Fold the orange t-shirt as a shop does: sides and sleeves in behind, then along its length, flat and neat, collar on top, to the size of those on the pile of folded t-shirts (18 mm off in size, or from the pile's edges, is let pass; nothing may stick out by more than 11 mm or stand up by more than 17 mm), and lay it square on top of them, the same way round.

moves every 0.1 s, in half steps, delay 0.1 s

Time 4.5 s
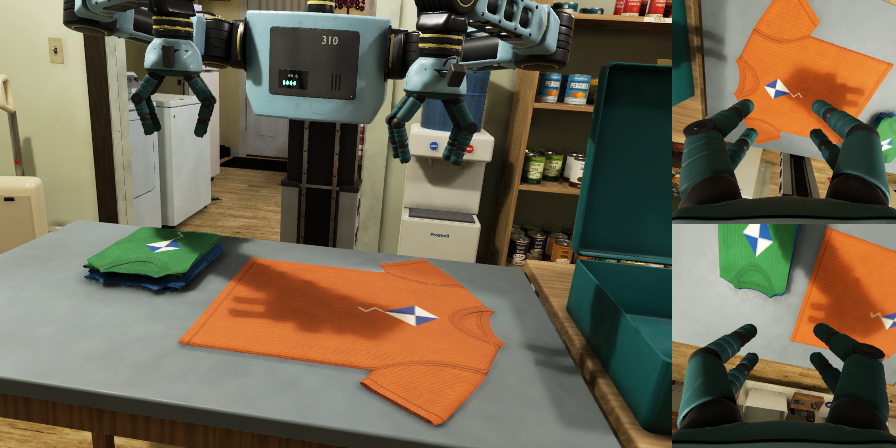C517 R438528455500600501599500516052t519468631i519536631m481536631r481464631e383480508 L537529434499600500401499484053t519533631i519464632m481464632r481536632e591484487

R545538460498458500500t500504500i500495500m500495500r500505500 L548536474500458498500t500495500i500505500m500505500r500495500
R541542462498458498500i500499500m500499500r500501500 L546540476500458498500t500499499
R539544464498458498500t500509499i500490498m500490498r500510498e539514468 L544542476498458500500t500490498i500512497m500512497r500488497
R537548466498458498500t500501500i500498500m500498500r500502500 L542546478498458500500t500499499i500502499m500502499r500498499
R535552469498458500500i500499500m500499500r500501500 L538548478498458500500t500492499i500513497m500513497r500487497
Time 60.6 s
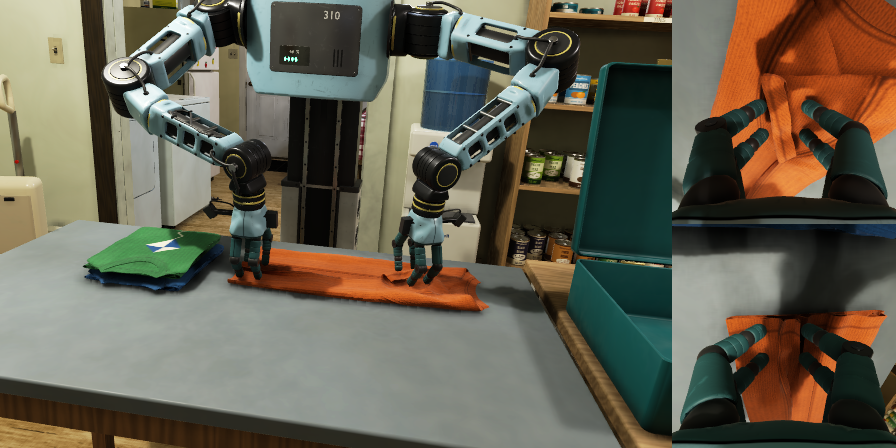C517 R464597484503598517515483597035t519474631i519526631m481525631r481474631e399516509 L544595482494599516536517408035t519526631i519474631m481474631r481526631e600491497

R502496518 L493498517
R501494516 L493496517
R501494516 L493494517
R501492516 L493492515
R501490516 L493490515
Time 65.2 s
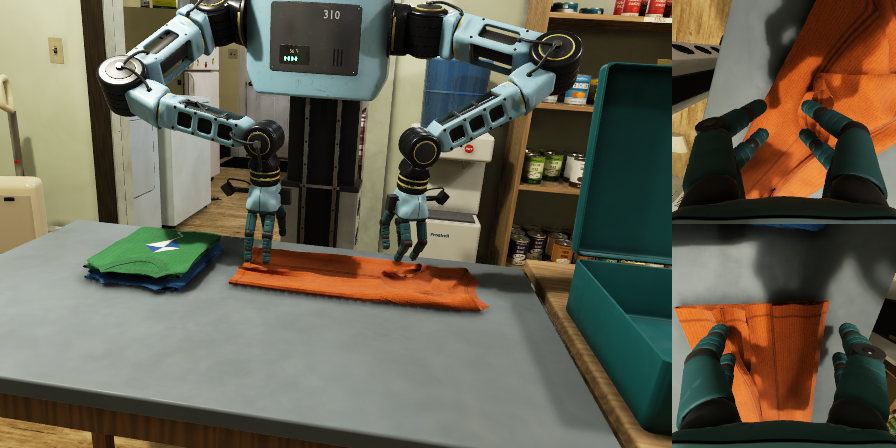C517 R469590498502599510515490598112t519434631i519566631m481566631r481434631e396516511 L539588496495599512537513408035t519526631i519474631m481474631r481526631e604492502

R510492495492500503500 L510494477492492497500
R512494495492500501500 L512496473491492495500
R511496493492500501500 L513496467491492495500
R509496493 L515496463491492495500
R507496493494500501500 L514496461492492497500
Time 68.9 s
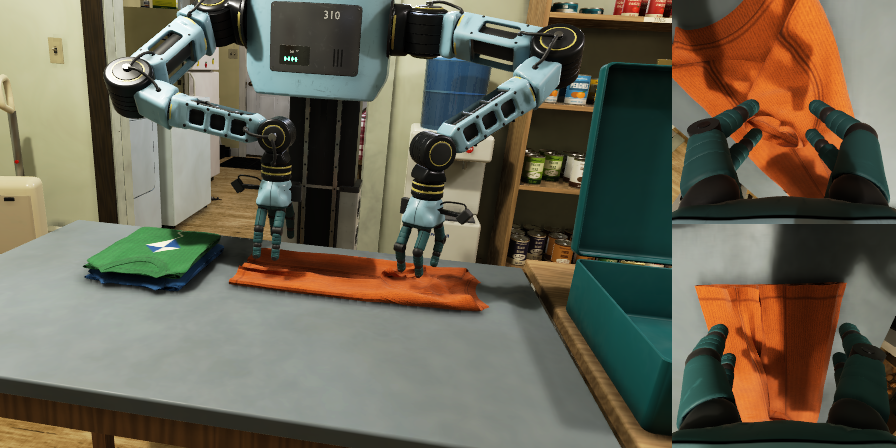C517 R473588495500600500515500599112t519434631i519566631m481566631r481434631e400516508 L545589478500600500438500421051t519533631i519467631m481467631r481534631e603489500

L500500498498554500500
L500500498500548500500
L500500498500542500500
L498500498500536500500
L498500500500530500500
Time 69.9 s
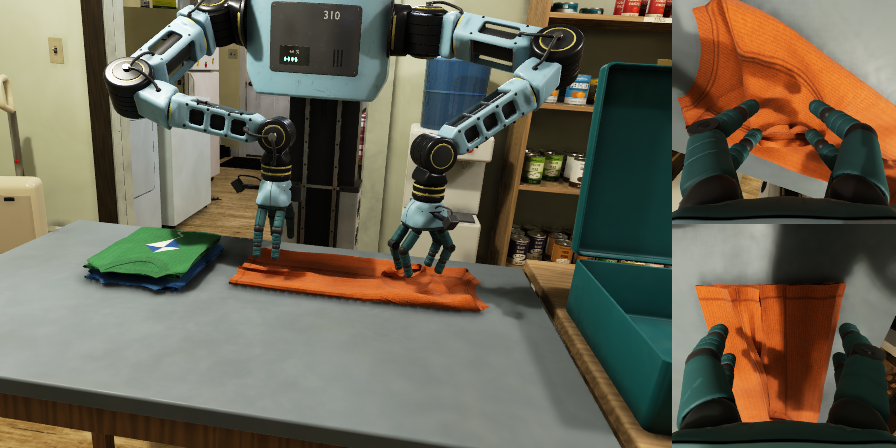C517 R473588495500600500515500599112t519434631i519566631m481566631r481434631e400516508 L546589477499600500407500463051t519533631i519467631m481467631r481534631e603489500

hold
L498498502498500500500
L498498502496500498500
hold
L498500500494500497500
L498500500494500497500
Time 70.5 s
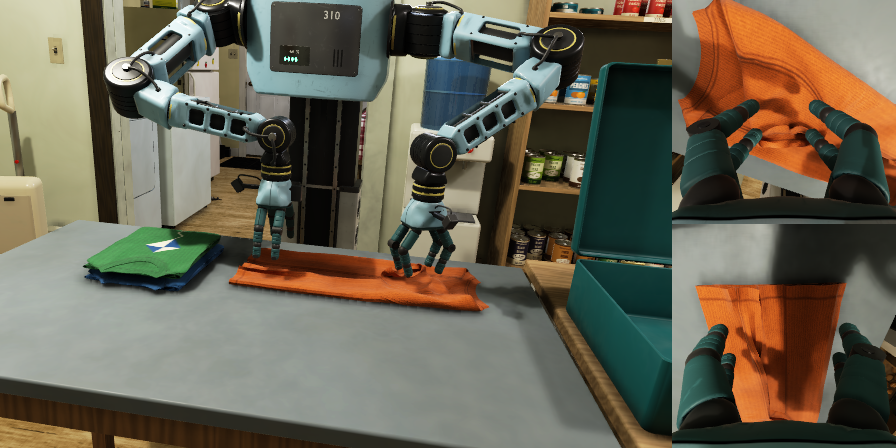C517 R473588495500600500515500599112t519434631i519566631m481566631r481434631e399516508 L546589477500600499407500464051t519533631i519467631m481467631r481534631e603489500

L498500500492500497500
L498500500490500497500
L496502500488500495500
L496504502486500495500
L496504502485500493500
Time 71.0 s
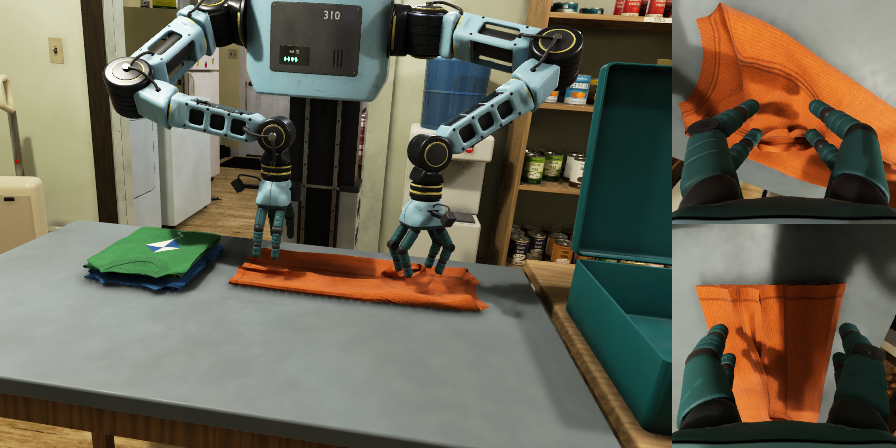C517 R473588495500600500515500599112t519434631i519566631m481566631r481434631e399516508 L545590476503600492407499464051t519533631i519467631m481467631r481534631e602490500

L498506502485500493500
L496506502485500493500
L496508502485500493500
L496510502486500495500
L496516504488500497500
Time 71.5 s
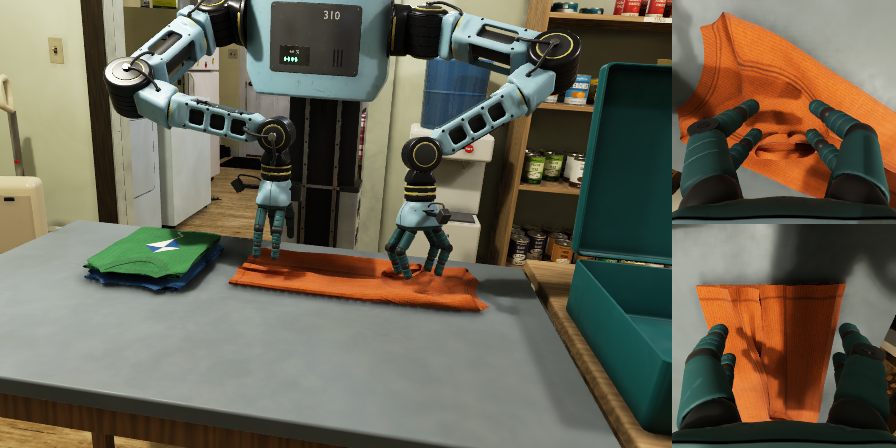C517 R473588495500600500515500599112t519434631i519566631m481566631r481434631e399516508 L545591476507598482407500463051t519533631i519467631m481467631r481534631e601492499

L497522506492500497500
L495520512
L492514519
L488506525
L488500527498500500500
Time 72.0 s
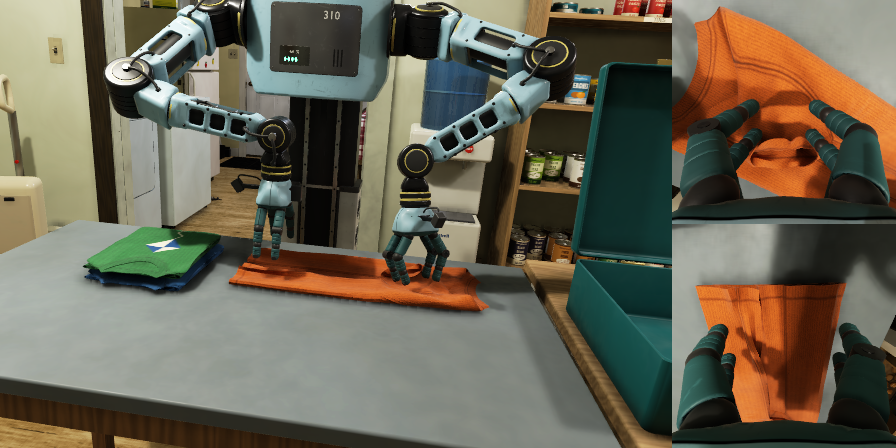C517 R473588495500600500515500599112t519434631i519566631m481566631r481434631e399516508 L544595477509597478407500463051t519533631i519467631m481467631r481534631e600495498

L490498525
L492498521
L493496517
L495496512
L497498508
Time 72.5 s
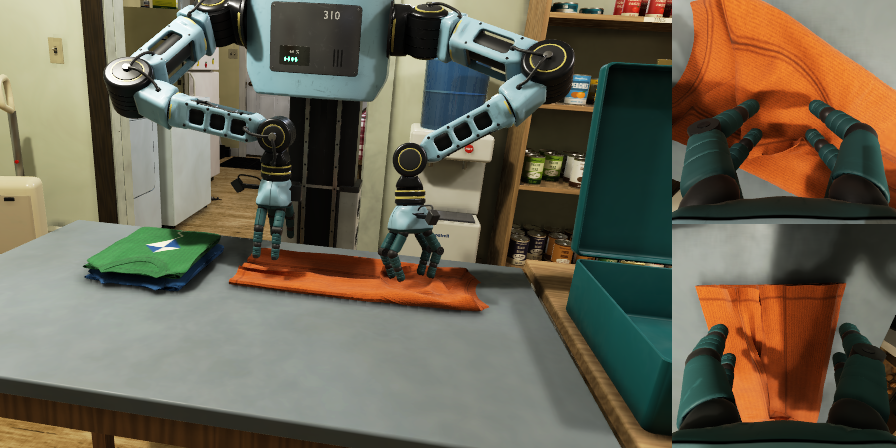C517 R473588495500600500515500599112t519434631i519566631m481566631r481434631e399516508 L543595481508597477407499464051t519533631i519467631m481467631r481534631e599496498

hold
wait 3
L498498502
Lt500503500i500496500m500497500r500503500
L496498504t500511500i500489500m500489500r500511500
L497498506
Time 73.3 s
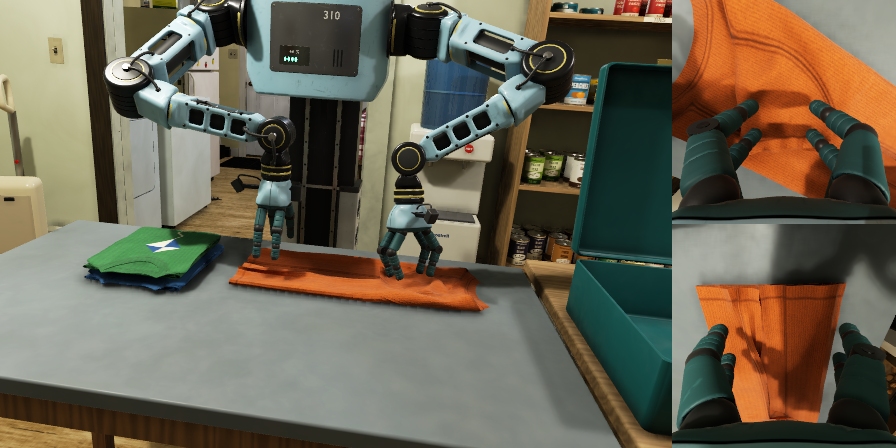C517 R473588495500600500515500599112t519434631i519566631m481566631r481434631e399516508 L542594482508597477407499463058t519537631i519463631m481464631r481537631e599496498

L495498509
L495498511
L493498511
L493498511
L493498511
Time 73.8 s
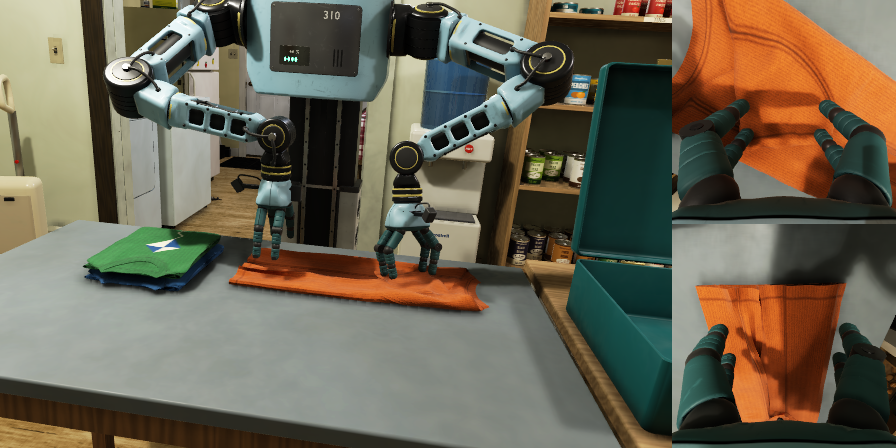C517 R473588495500600500515500599112t519434631i519566631m481566631r481434631e399516508 L542594484508597477407500464072t519544631i519456631m481456631r481544631e599497498

L493500511
L493500511
L495500511
L495502511
L495502511
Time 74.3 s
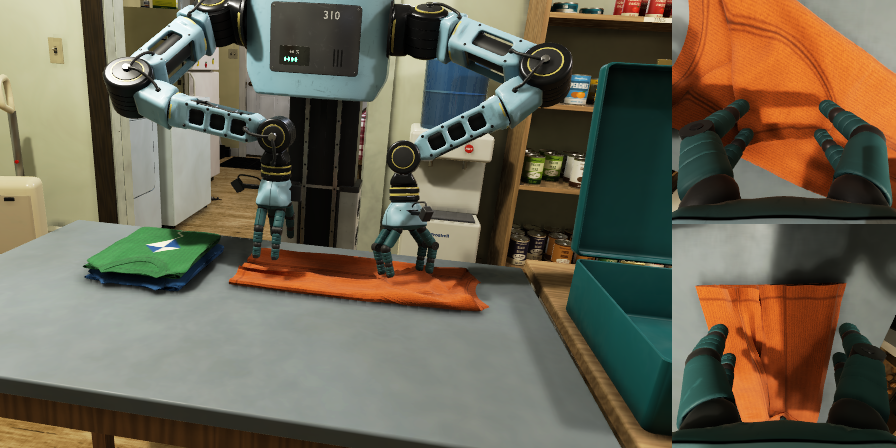C517 R473588495500600500515500599112t519434631i519566631m481566631r481434631e399516508 L541594485508597477407499463072t519544631i519456631m481456631r481544631e599497498

L495504509
L497504506
L498506504
L498508504
hold
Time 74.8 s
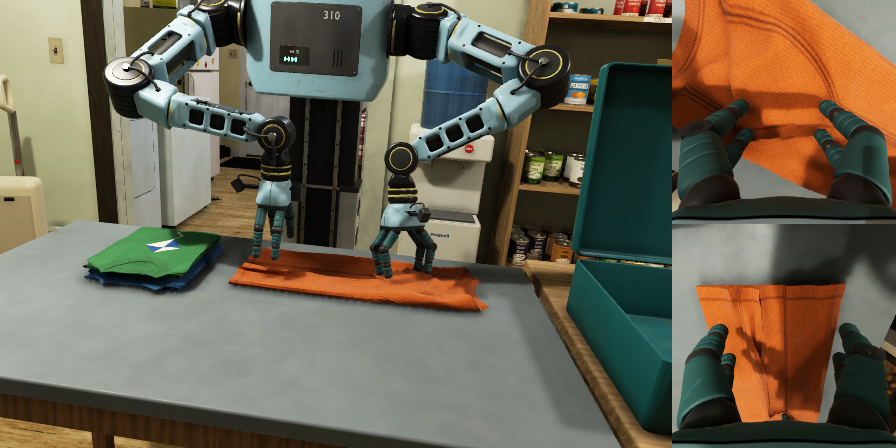C517 R473588495500600500515500599112t519434631i519566631m481566631r481434631e399516508 L540596486508597477407500463072t519544631i519456631m481456631r481544631e598498497

hold
hold
hold
L502494498502498502500t500510500i500490500m500489500r500510500
L505484493504496502500t500521500i500478500m500474499r500522500
L511474487506492503500m500477499
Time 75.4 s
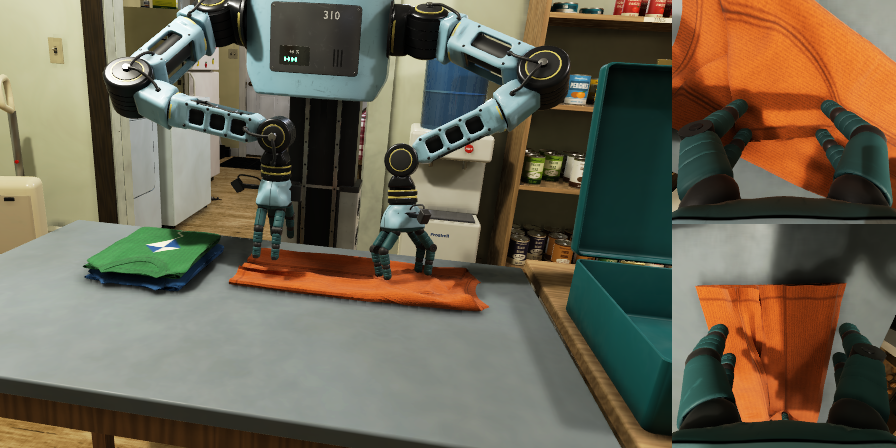C517 R473588495500600500515500599112t519434631i519566631m481566631r481434631e399516508 L540596486508597478407499463082t519550632i519451632m481451631r481549631e598499497

L516466482507488505500t500512499m500487499
L518468482509484507500
L521472484509480507500m500501501
L519478488509476507500m500501500
L519482492507474507500m500501500
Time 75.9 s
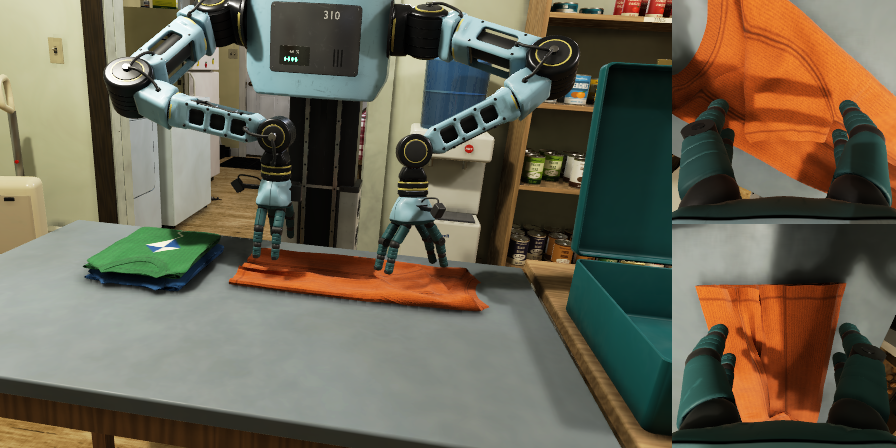C517 R473588495500600500515500599112t519434631i519566631m481566631r481434631e399516508 L543590483506599484411498454112t519566631i519434631m481433631r481566631e602494501

L518486494507472505500
L516490495507472505500
L514492497507472505500e509486509
L512494497507474505500
L510496499505476506500
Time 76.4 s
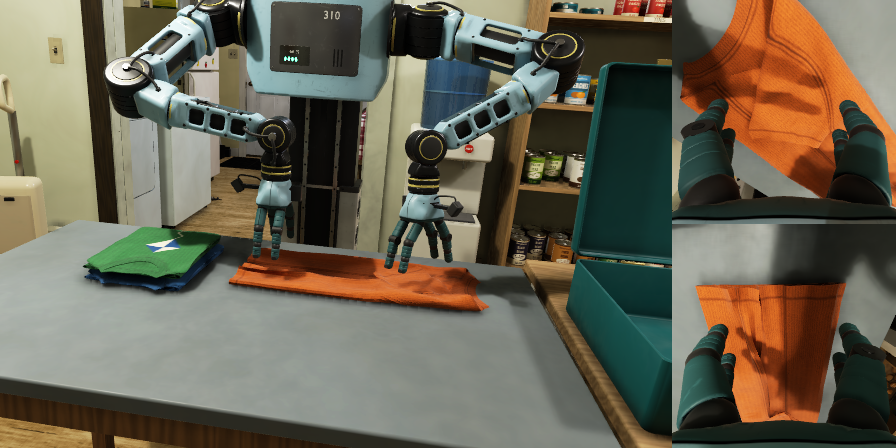C517 R473588495500600500515500599112t519434631i519566631m481566631r481434631e400516508 L547588482504599490423497437112t519566631i519434631m481434631r481566631e606490505

L506496499505478506500
L502496500504484504500
L500498500502488502500
hold
L498500502500496500500
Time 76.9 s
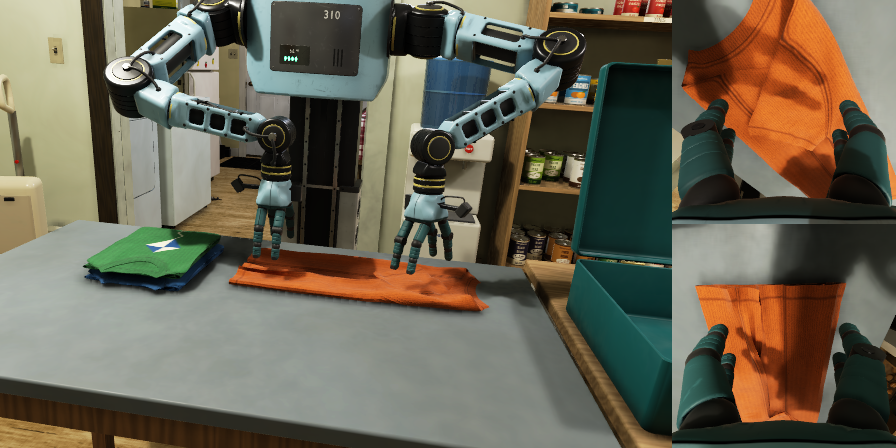C517 R473588495500600500515500599112t519434631i519566631m481566631r481434631e400516508 L548588481502600493430497428112t519566631i519434631m481434631r481566631e606490506

hold
hold
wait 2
R500500500500504500500
R500500500500508500500 L498498502
R502500500500512500500 L498498502500502500500
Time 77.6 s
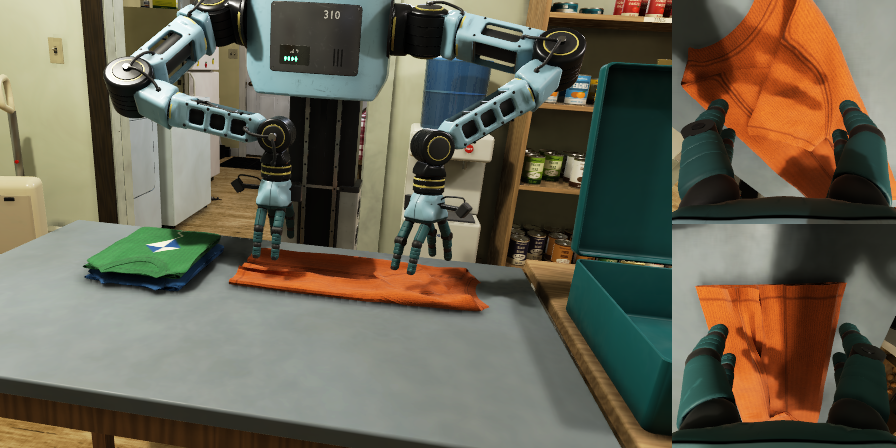C517 R473588494500600500516500599112t519434631i519566631m481566631r481434631e400516508 L548588481502600493431497428112t519566631i519434631m481434631r481566631e606490506

R504500500500516500500 L496498502
R506500497498520500500 L496498500502502502500
R508500495498526500500 L494498501
R508500495500530500500 L494500501502502502500
R510500495500536500500 L494500503
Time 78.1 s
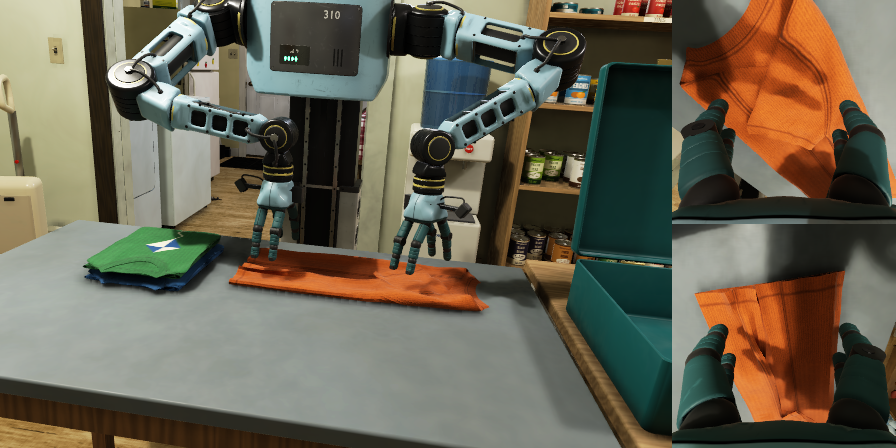C517 R474588494500600500529500596112t519434631i519566631m481566631r481434631e401517509 L547588481502600494430497428112t519566631i519434631m481434631r481566631e606490506

R508500495500538500500 L494500501500504500500
R508500495500542500500 L494500501
R508500495500544498500 L492502501502504502500
R510502495500544498500
R508504495498544500500 L494504503502504502500
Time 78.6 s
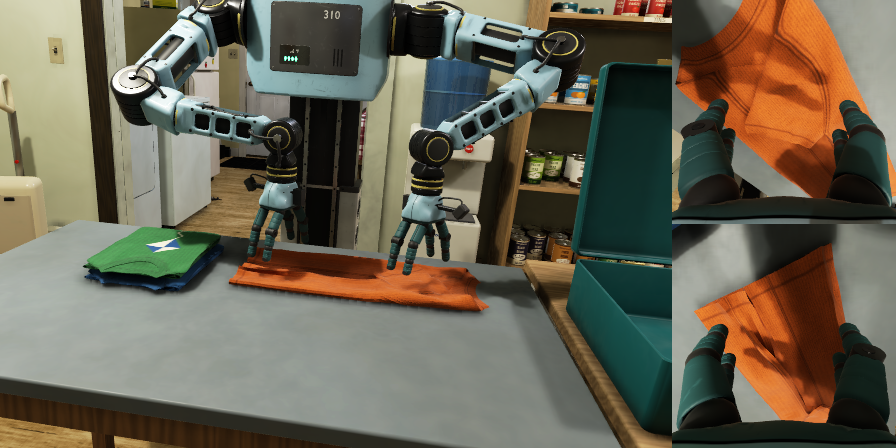C517 R476588492500600500554500584112t519434631i519566631m481566631r481434631e403519509 L546588481501600495429497430112t519566631i519434631m481434631r481566631e606490505

R508504495498544500500 L494504503
R506504497500544500500 L494504503502504502500
R506504497500544500500 L494506501
R504506498500544500500 L494506501502504502500
R504506498500544500500 L496508500
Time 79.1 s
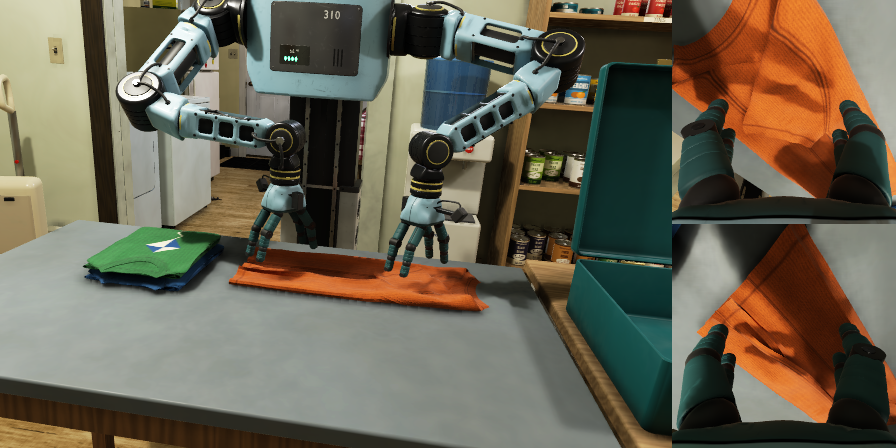C517 R478589491500600500579500561112t519434631i519566631m481566631r481434631e405523511 L545589481499600497427497432112t519566631i519434631m481434631r481566631e605491504

R504508500500544500500 L498508502
R502508500500544500500 L498510502502502502500
R502510500498542500500 L498510502502504502500
R500510500498540500500 L496510502
R500510502498534500500 L496510502
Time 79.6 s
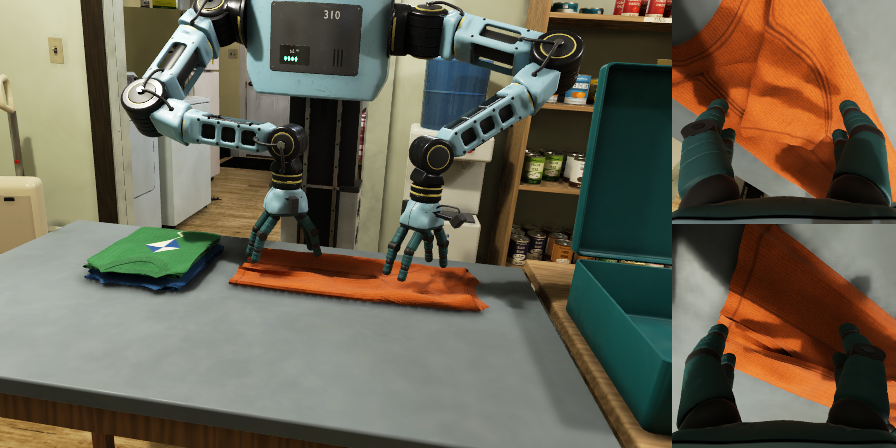C517 R479591490500600500593500538112t519434631i519566631m481566631r481434631e406526513 L545591481498600498426497433112t519566631i519434631m481434631r481566631e604491503

R498512502500528500500 L498512502500502500500
R498524502500518500500 L498522502
R498536502 L498530502
R498540502 L498532502
R498534502 L500528502
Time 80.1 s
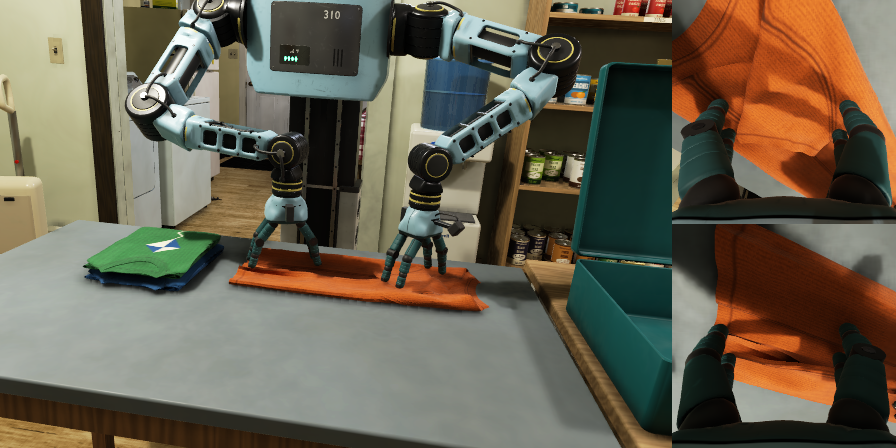C517 R479595490499600500597501523112t519434631i519566631m481566631r481434631e407528515 L545595481498600498425497434112t519566631i519434631m481434631r481566631e603493502

R500522502 L498518502500500500500
hold
hold
R498504502
hold
hold
